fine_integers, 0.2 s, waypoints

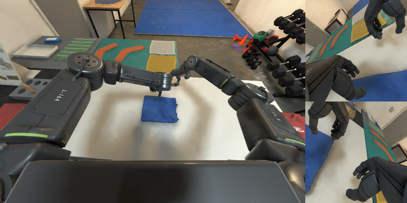R 627 -147 107, -3 -7 -100, 49 87 -7, 34, tips 13 16 104, 17 63 105, 3 63 105, -11 63 102, -23 65 92. L 533 -34 107, -6 -3 -100, -93 -35 7, 34, tips 12 -16 104, 18 -63 106, 3 -63 105, -11 -64 102, -23 -65 92. Base. Head 0 57. Camera 126 0 627, 54 0 -84, 0 -100 0
62725,-14730,10672,-7962,-30222,1122,3443,1255,1598,10433,1745,6299,10536,318,6303,10534,-1099,6348,10226,-2334,6468,9222,53254,-3426,10701,25344,-17561,-594,3440,1242,-1607,10420,1803,-6311,10558,335,-6304,10534,-1091,-6373,10216,-2317,-6538,9211,0,0,0,-13,9904

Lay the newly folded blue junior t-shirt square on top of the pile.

62701,-14742,10686,-7962,-30222,1103,3455,1215,1646,10434,1742,6356,10533,321,6359,10531,-1096,6358,10225,-2328,6487,9220,53236,-3442,10712,25354,-17564,-603,3441,1253,-1584,10421,1800,-6317,10555,338,-6360,10530,-1088,-6383,10215,-2311,-6555,9210,-1125,-2947,842,-19,9904
